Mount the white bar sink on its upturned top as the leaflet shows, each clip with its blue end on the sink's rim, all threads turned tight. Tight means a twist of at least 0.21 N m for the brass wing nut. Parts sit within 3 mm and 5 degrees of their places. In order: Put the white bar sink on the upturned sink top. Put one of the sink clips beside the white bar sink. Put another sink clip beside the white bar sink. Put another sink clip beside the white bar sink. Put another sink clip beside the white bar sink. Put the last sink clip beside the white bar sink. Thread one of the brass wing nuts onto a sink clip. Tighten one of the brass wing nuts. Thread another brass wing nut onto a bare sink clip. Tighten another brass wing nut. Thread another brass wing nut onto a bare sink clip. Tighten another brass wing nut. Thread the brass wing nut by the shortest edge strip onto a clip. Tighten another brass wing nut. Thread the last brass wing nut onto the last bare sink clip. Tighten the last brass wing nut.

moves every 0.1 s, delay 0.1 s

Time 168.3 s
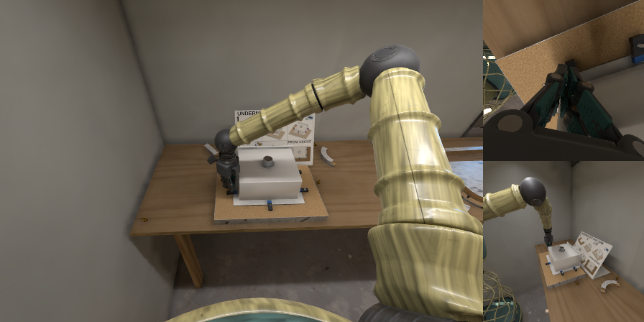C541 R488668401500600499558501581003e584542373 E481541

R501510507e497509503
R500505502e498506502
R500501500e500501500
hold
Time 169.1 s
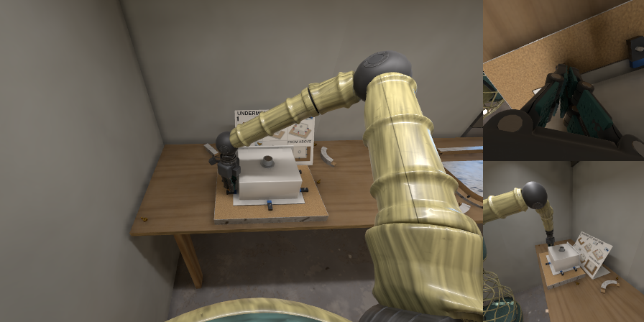C541 R488672404500600500558500581003e582545375 E481541

R500504500
R500504499
R499503499501501500500
R499502500
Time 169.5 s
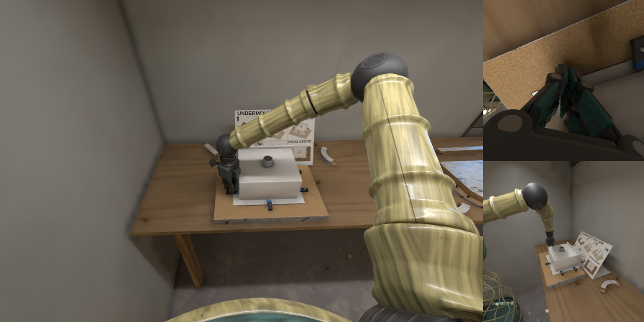C541 R488674404501600500559500581003e581546375 E481541

R499502500500500500500
hold
hold
R499502499500522500500e477475498
R499502499500545500500e465462496
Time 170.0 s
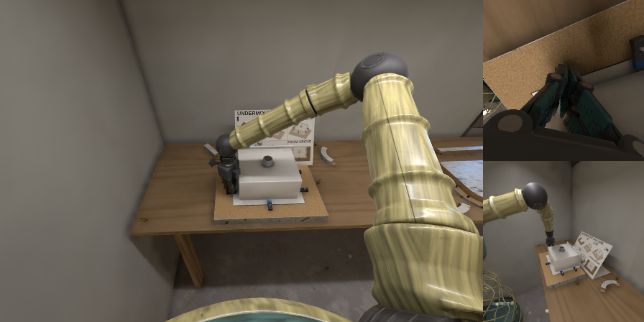C541 R488674404501600500559500581003e581546375 E481541

R499502500500553500500
R499502500500554500500
R500502500500554500500e481485497
R500502500500554500500
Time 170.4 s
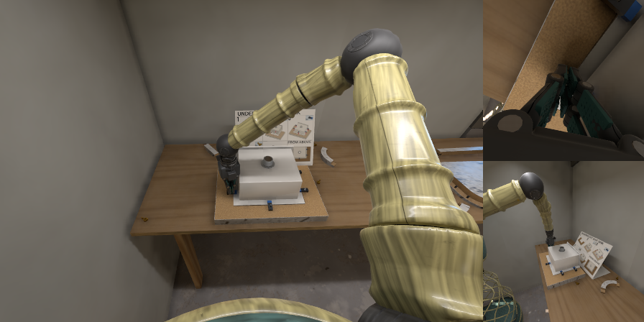C541 R488674404500600500598500520003e570534374 E481541

R500502500500555499500e479485496
R500502500500556499500
R500502500500556500500
R500502500500556500500e472483494
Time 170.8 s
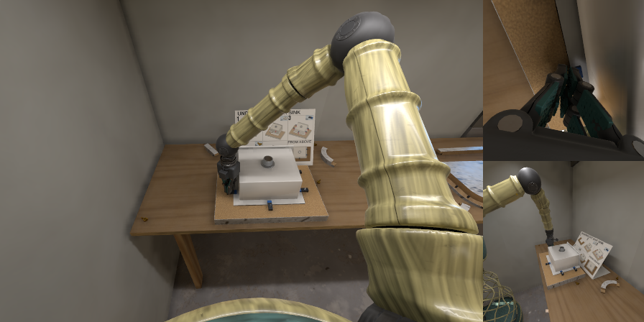C541 R488674404500600500581500442003e561526372 E481541

R500502499500557499500
R500502499500558500500
R500502499500559500500
R501502499499559500500e465487490
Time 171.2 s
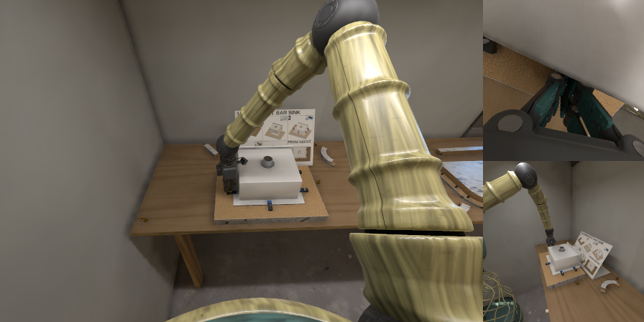C541 R488674404499600500509500400003e548518368 E481541

R501502499499552500500
R501502499500530499500
R500502498500510499500
hold
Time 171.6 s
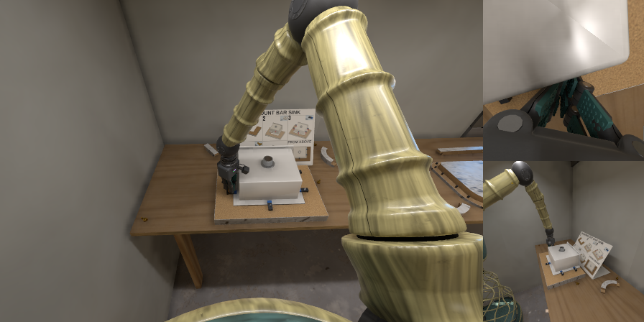C541 R488674404499600500442500418003e536513364 E481541

hold
R500502499499522500500
R499502500499544500500
R499503500500552500500e469495490
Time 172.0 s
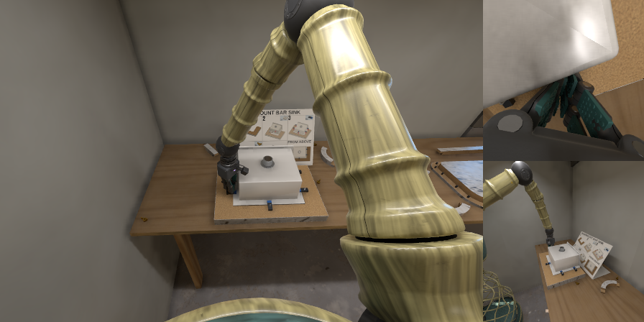C541 R488674404499600500431500428003e532512363 E481541

R499503499500552500500
R499503499500553500500
R499503499500553500500
R498503500500553500500
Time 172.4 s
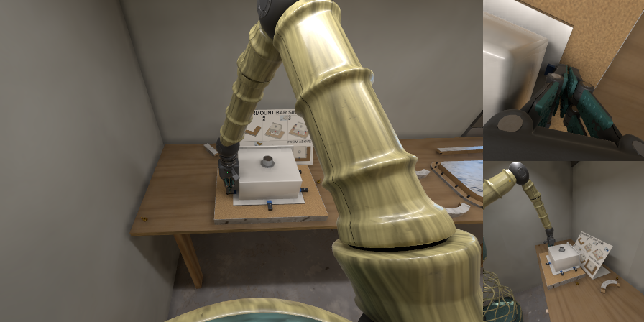C541 R488674404499600501400499498003e519509359 E481541

R498503500500553500500
R498503500500553500500
R498503500500553500500e473503490
R497503500500553500500
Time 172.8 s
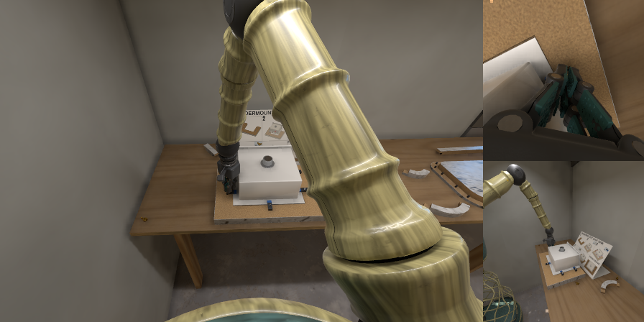C541 R488674405500600501429500571003e506509353 E481541

R497503500500553501500
R497503500500553501500
R497503500500553500500
R497503501500553500500
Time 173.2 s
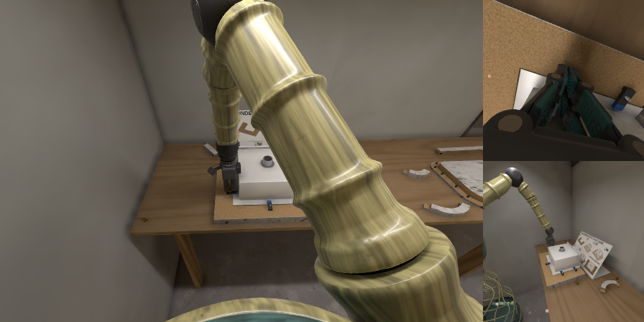C541 R488674404501600500502500600003e494510348 E481541

R496503501501549500500
R496503501501531500500
hold
hold
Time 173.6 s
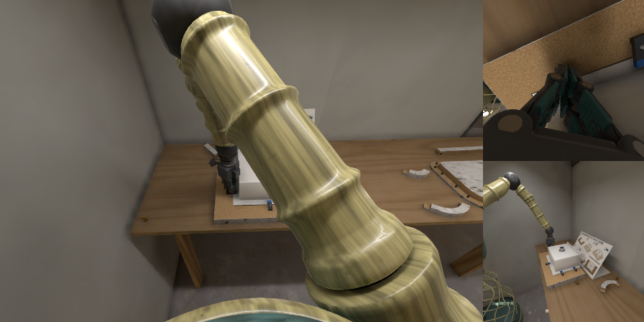C541 R488674404501600500563499578003e482513343 E481541

hold
R497503502500500501511
hold
hold
